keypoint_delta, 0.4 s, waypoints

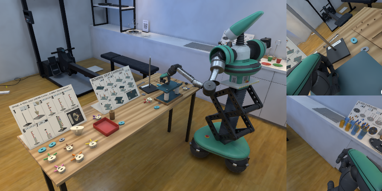R 884 770 2270, -32 94 13, 36 -1 93, 34, tips 16 13 110, 15 80 110, 6 44 74, -10 40 66, -21 39 60. L 205 815 1647, 1 100 -1, 73 -1 -69, 2, tips 18 -34 106, 19 -59 107, 7 -43 73, -10 -40 66, -21 -39 59. Base. Camera 940, 0 49 87, 100 -1 0

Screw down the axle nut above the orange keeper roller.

R500500500498500496501500504t500500500i500500500m500500500r500500499l500500499 L499501502484500498517500502t500497498i500504498m500500498r500500497l500500498 B500500500
